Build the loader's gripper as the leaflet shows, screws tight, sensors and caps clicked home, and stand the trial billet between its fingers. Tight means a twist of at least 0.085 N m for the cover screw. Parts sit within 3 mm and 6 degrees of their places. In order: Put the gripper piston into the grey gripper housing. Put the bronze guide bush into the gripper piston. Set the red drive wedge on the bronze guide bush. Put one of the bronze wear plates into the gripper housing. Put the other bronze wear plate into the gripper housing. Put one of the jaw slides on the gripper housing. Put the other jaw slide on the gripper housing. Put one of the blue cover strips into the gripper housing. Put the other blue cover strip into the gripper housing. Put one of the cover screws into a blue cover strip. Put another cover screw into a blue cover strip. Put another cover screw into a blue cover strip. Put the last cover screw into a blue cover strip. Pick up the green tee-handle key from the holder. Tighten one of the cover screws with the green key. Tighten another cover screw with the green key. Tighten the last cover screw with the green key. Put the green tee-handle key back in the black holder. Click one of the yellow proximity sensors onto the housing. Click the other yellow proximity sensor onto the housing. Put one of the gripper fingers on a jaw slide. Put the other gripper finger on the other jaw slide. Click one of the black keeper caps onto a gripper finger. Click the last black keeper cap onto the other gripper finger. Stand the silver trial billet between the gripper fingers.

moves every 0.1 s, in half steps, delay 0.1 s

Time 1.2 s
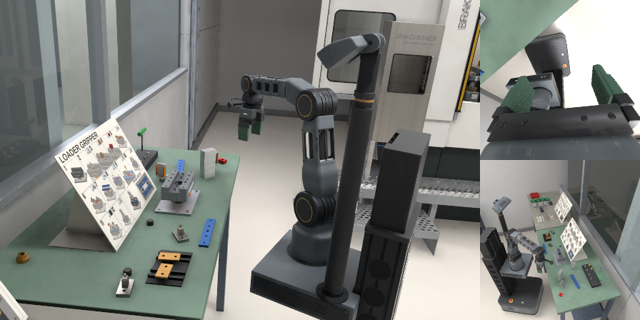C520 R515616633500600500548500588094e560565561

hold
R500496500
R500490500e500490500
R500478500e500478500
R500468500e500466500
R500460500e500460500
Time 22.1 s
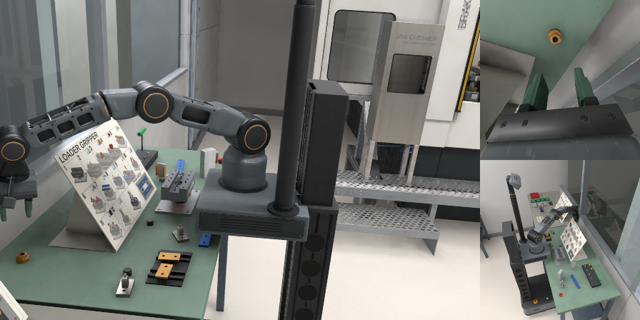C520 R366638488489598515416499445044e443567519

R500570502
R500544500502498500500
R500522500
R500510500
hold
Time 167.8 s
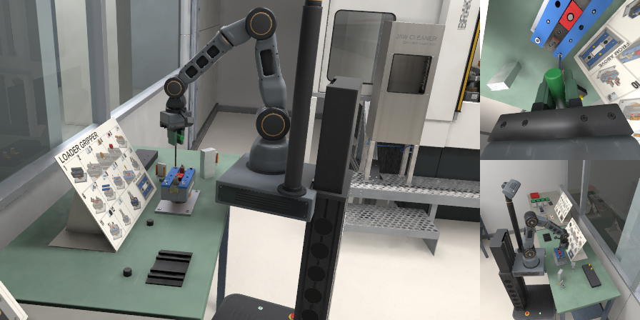C520 R450615599500600500417500445016e515511596

R500500498500610500500
R498500500500612498500
R500500502498612500500
R498500502498610500500
R498500500500610500500
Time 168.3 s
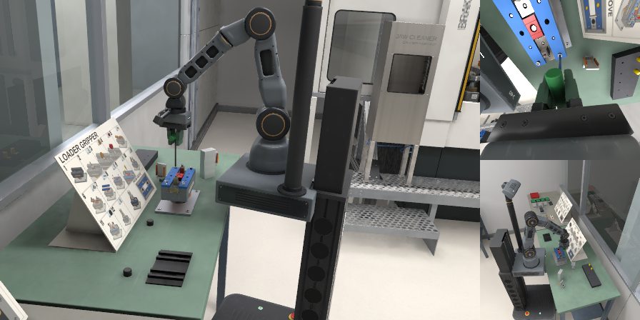C520 R449615599500600500410500544016e515511596

R498500500500610498500
R498500500500610500500
R498500502500610500500
R498500502500610500500
R500500502500610502500
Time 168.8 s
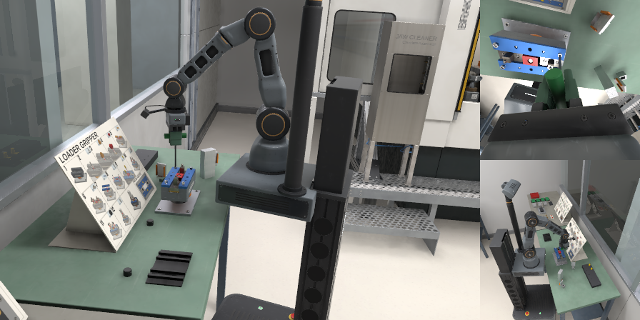C520 R449615599501600500491500600016e514512596

R500500502500612502500
R502500502500610502500
R500500502500610500500
R500500500502610500500
R500500500502610500500
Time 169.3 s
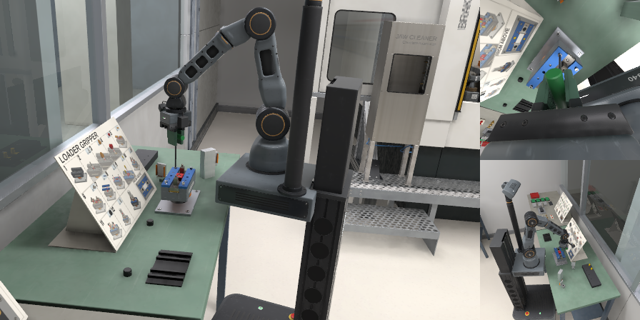C520 R449615600501600500582500558016e515512596

R500500502500610500500
R502500502500612502500
R500500500502612500500
R502500500502604500500
R502500502500576500500
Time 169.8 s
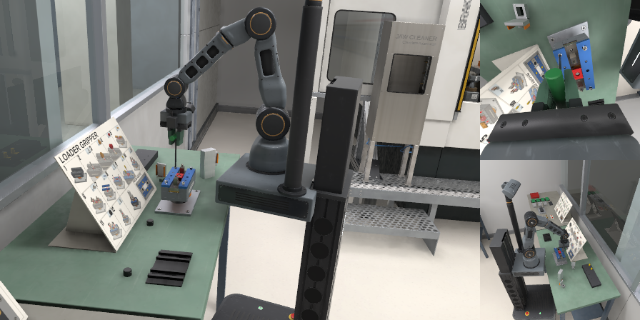C520 R450615599501600500591499459016e515511596

R500500502500544500500
R500500502500520500500
R500500502500508500500
hold
hold
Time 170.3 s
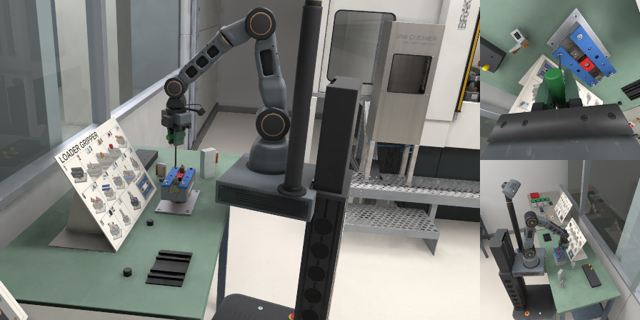C520 R450615599500600500576500435016e515511596

R500500502500484500500
R500498502500470500500
R500486500502478500500
R500472500502488500500
R502470502500470500500
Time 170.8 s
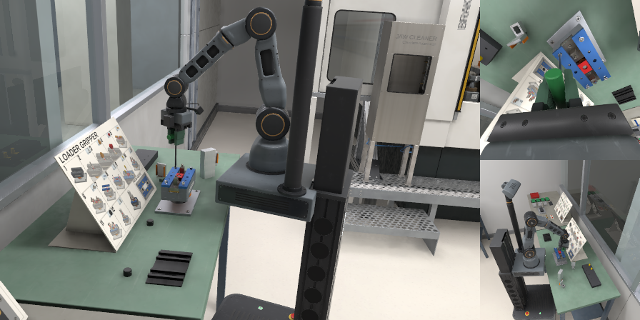C520 R450613600500600500584500446016e517511596

R502476500500444500500
R502480500500418500500
R502482500500400498500
R504482500500394498500
R508484499500392500500
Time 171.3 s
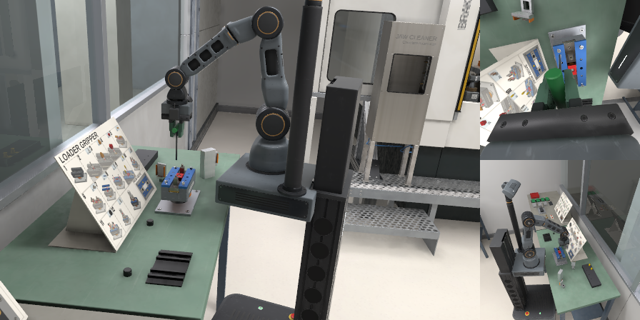C520 R450607600501600500599499512016e521510596

R510484497500390500500
R514486499500390500500
R514488499500390498500
R516490499500392498500
R518494498500390500500
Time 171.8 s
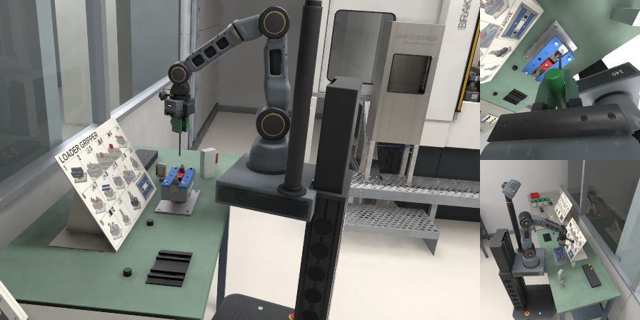C520 R454603599501600501541499591016e527510596

R520498498500390500500
R518500498500390498500
R518502498500390498500
R518502498500390500500
R520504498500390500500
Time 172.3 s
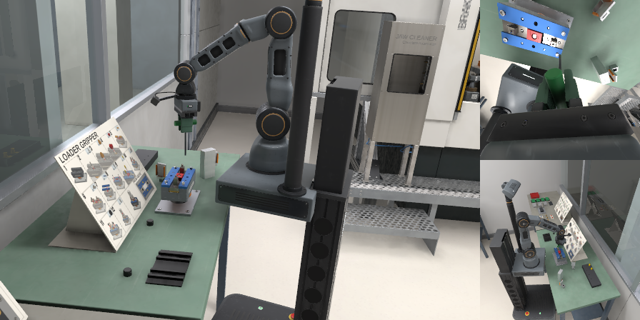C520 R459603598501600501442500582016e532510596

R518508498500390500500
R514512499500390500500
R510514499500390498500
R508516499500390498500
R508518499500390500500
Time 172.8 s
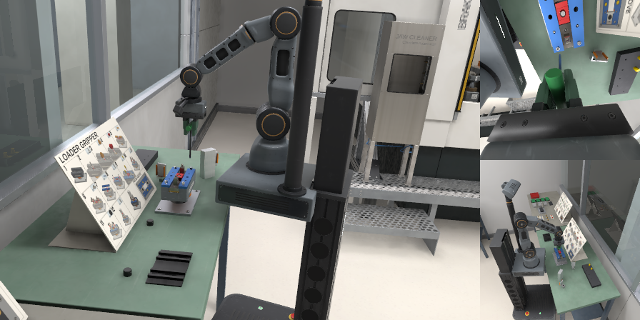C520 R463606598501600501400501492016e533510596

R506518499500392500500
R504516500500402500500
R502516502498416500500
R502514502498440500500
R500512500500464500500
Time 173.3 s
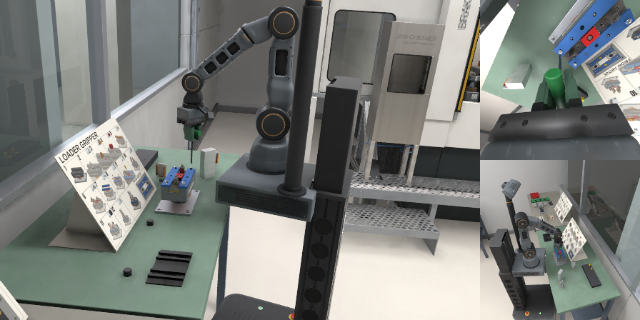C520 R464611598500600500444500417016e532510596

R500508500500482500500
R500504500500492500500
hold
hold
R500508498
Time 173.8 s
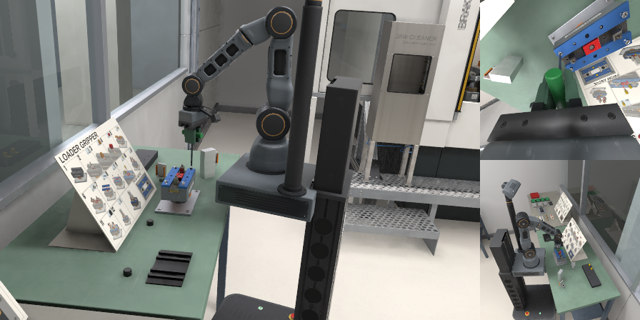C520 R464612598500600500455500411016e531510596

R500514498500508500500
R500510498500548500500
R500504498500592500500
R500500498500612500500
R500500498500614500500
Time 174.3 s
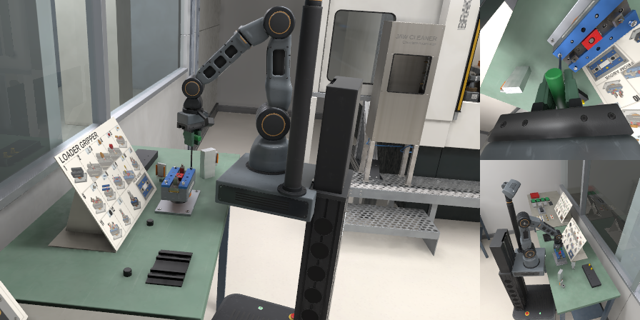C520 R464614598500600501420500440016e529510596

R500500500498614500500
R498500500498616500500
R498500500498616498500
R498500498500614498500
R498500500500616500500
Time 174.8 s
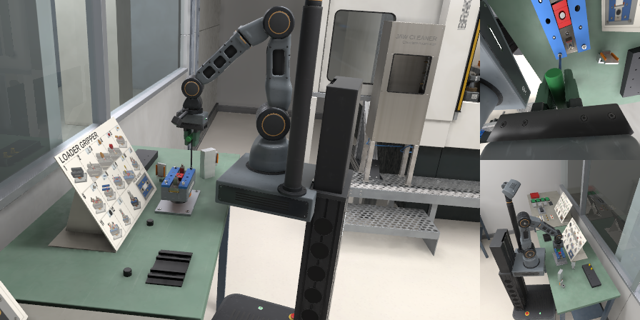C520 R463614598500600501409500543016e528510596

R498500500500616500500
R498500502498616500500
R500500502498614502500
R500500500500614502500
R500500502500616500500
